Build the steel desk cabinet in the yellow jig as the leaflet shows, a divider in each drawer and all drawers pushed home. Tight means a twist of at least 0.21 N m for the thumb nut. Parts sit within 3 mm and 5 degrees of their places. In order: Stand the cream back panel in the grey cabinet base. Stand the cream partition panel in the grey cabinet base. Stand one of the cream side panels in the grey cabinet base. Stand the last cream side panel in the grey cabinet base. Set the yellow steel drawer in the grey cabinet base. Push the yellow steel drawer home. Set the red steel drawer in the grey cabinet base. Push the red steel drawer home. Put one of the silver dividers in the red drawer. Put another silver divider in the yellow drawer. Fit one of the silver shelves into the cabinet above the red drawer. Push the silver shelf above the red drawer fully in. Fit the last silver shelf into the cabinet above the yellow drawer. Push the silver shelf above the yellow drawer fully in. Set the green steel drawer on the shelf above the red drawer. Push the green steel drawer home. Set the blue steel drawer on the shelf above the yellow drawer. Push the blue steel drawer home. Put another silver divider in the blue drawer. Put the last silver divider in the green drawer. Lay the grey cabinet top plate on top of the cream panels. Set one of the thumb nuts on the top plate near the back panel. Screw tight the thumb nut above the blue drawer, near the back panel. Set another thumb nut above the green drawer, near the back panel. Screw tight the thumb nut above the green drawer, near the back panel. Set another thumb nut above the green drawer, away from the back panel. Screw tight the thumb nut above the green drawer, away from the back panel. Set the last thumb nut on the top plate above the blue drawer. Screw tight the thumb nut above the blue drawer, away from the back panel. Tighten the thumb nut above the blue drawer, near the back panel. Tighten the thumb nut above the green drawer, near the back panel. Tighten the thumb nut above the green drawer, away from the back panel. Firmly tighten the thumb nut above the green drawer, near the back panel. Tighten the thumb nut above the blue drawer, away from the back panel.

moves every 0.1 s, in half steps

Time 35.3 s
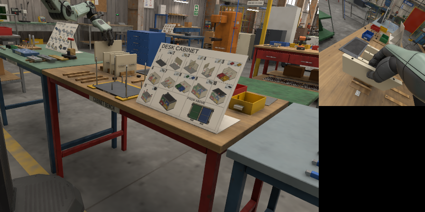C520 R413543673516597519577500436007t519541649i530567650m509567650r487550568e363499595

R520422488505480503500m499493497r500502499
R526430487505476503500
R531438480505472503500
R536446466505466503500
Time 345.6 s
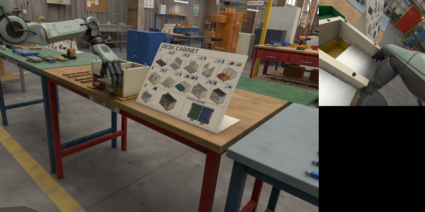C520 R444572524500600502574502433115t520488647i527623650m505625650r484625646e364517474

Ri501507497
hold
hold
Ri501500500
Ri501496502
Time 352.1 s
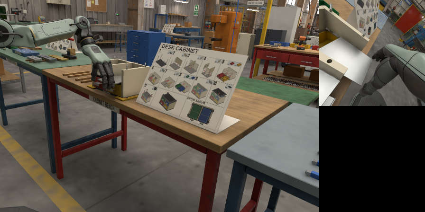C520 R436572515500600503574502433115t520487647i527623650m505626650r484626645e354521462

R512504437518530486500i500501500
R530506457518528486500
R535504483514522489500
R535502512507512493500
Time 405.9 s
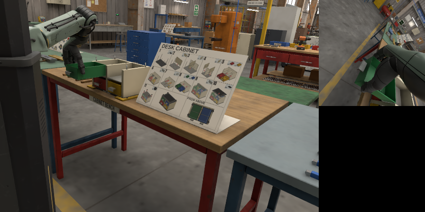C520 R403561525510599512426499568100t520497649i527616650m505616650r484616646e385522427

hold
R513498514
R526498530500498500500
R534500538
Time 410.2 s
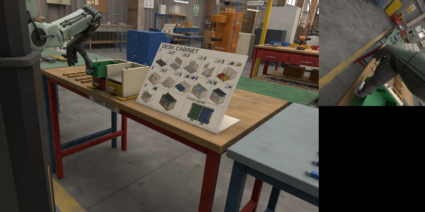C520 R404560546514598515415504552115t520487647i527626649m505626650r484626646e394520448

R534500538
R527500531500498500500
R521498522
R512498510
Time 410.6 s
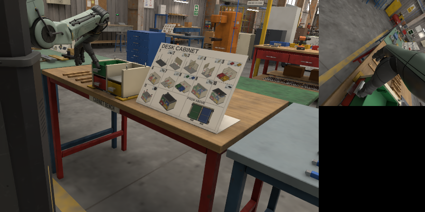C520 R410560553514598515414504551115t520487647i527626649m505626650r484626646e398517456

hold
hold
R498500500
hold
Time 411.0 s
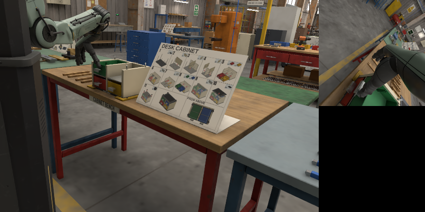C520 R410560554514598515414504551115t520487647i527626649m505626650r484626646e398517456

hold
hold
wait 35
R491486487500504500500
R488470480500508502500
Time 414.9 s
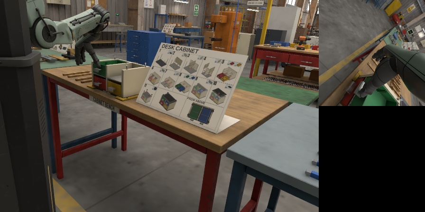C520 R410559553514598515415504552115t519487647i527626649m505626650r484626646e397518455

R515458503500520502500
R549454531501534504500
R563456543501538504500
R561464539501534504500
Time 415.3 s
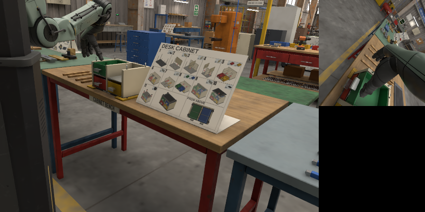C520 R418549557515598512428502570115t519487647i527626649m505626650r484626645e400517458

R535478524500520502500
hold
hold
R498498498
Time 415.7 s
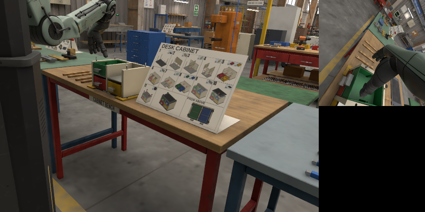C520 R422546560515598511435501576115t519487647i527626649m505626650r484626645e402515460

hold
hold
B501500499
B506500496
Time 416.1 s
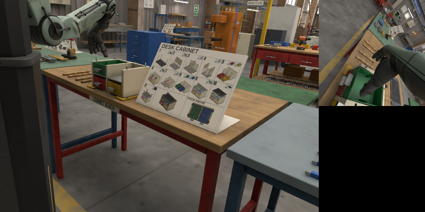C520 R422546560515598511435501576115t519487647i527626649m505626650r484626645e401515460

B515500490
B525500484
B533499478
R502504508 B540499473
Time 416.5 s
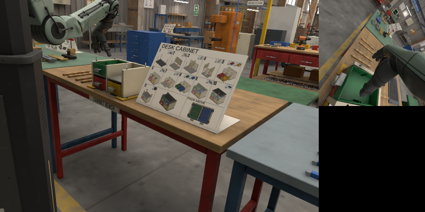C520 R427546568515598511438501579115t519487647i527626649m505626650r484626645e402516470

R503502504500502500500 B547499470
B553498467
B556498463
R500502502 B558498464
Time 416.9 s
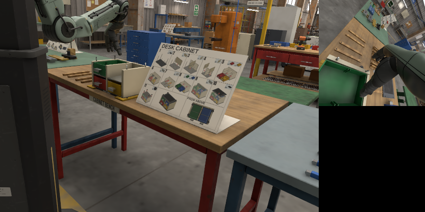C520 R440546586517598509447501585115t519487647i527626649m505626650r484626645e404516490

B559498463
B558498463
B555498465
B551498467
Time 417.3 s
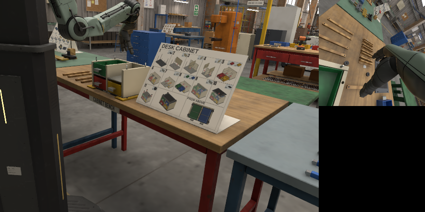C520 R456546604517598507457501590115t519487647i527626649m505626650r484626645e409516514

B546499471
B540499476
B532499479
B523499485
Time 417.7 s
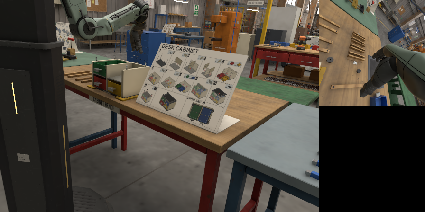C520 R468547616518598505465501594115t519487647i527626649m505626650r484626645e414516529

R497498496 B514500492
B506500497
hold
hold
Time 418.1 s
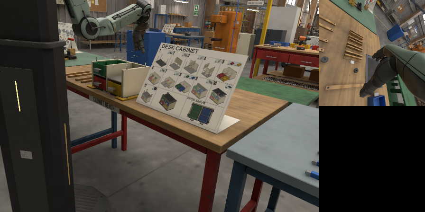C520 R470546619518598505466501594115t519487647i527626649m505626650r484626645e415516533

hold
hold
hold
hold
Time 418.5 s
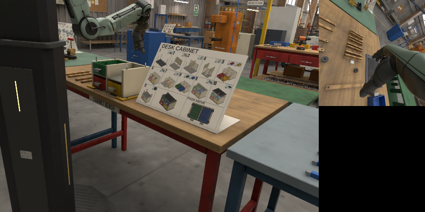C520 R470547619518598505466501594115t519487647i527626649m505626650r484626645e415516533

hold
hold
hold
R530506506500516500500
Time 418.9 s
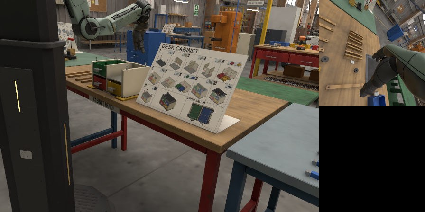C520 R470546618518598505466501594115t519487647i527626649m505626650r484626645e415516533

R560510513498534502500
R577514518498542502500
R585516518500546502500
R587516518500550502500
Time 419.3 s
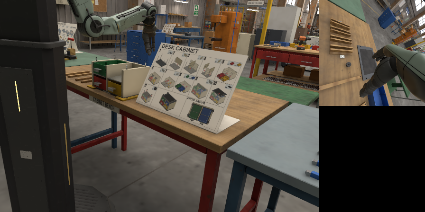C520 R486550621516599499496502600115t519487647i527626649m505626650r484626645e421513536

R587516518502550502500
R587516518502550502500
R589516515502550500500
R589520515504550499500
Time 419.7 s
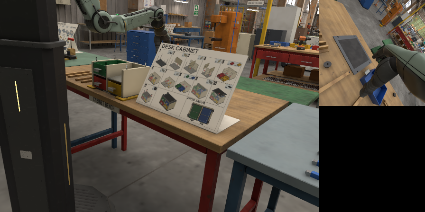C520 R505553625512599494534502594115t519487647i527626649m505626650r484626645e429508542

R587524516504548499500
R580532513504546497500
R571542511503540495500
R544550508504526497500
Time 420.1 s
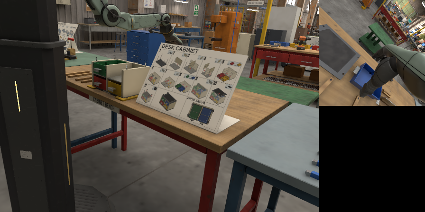C520 R523561628509599492564501577115t519487647i527626649m505626650r484626645e437500550

R517546503
R502530500501504496500
hold
hold
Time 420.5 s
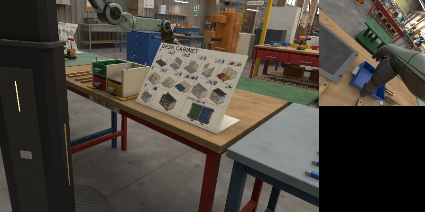C520 R525567628509599493568499573115t519487647i527626649m505626650r484626645e438498551

R500500500
hold
hold
hold
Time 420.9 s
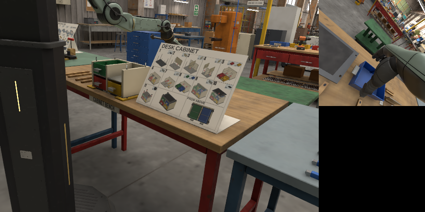C520 R525567628510599493568499573115t519487647i527626649m505626650r484626645e438499551

hold
hold
hold
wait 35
R500520500
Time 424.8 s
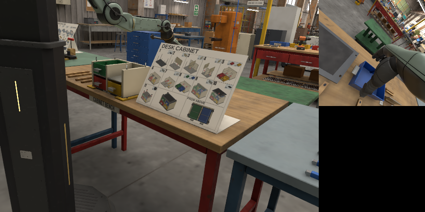C520 R525567628510599493568499573115t519487647i527626649m505626650r484626645e438499551

R500540500
R500548500
R500544502
R500540500
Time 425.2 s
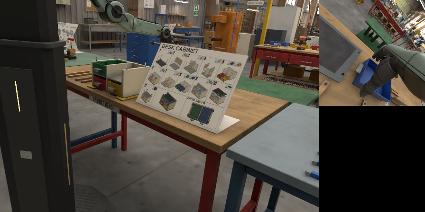C520 R526577628510599493568499573115t519487647i527626649m505626650r484626645e441496553

R500534498
R500518500
R500506500
hold
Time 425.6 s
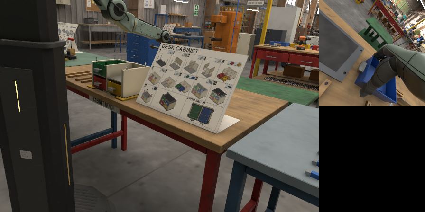C520 R526582628510599493568499573115t519487647i527626649m505626650r484626645e442494554

Rt500506501i500495501m500498500r500498500
Rt500509501i500492501m500495500r500495500
Rt500508501i500498501
Rt500501500m500495500r500495500
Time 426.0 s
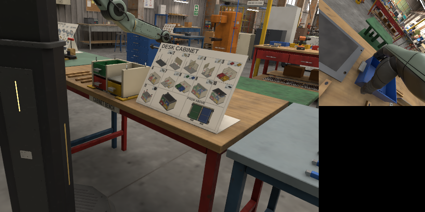C520 R526582628510599493568499573109t519494648i527622650m505622650r484622645e442494554

Rm500495500r500495500
Rm500495500r500495500
Ri499500500m500495500r500495500
Ri500501500m500495500r500495500
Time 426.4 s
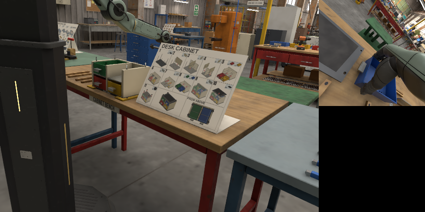C520 R526582628510599493568498573109t519492648i527624649m505616650r484616645e442494554

Rt500511502i500495501m500498500r500499500
Rt501528503i500486504m500495500r500498500
Rt501545501i500478505m500490500r500497501
Rt502549499i500476504m500488500r500495501
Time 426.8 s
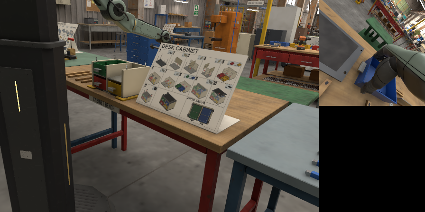C520 R525582628510599493568498573104t520495649i527621651m505615650r484615646e442494554

Rr500493501
hold
Rt501546499m500487500
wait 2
R500482500
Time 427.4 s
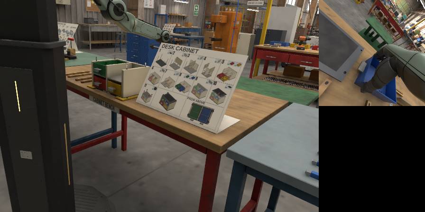C520 R525582628510599492568499573103t520496649i527620651m505615650r484616646e442494554

R498462500
R496446503500498498500
R493440503499498496500
R494460501
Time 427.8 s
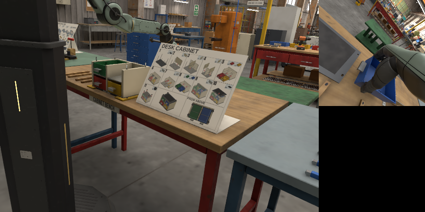C520 R524570628511599493567497574103t520496649i527620651m505615650r484616646e438499551

Rt499545499i500479504
R500500500
hold
hold
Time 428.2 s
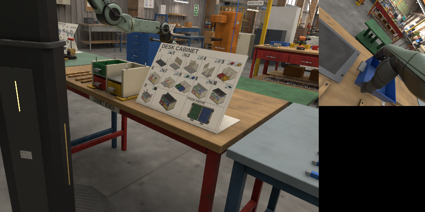C520 R524571628511599493567498574104t520496649i527622650m505615650r484616646e437499551

B495500503
B485500508
B475500513
R498494492500500498500 B466499517
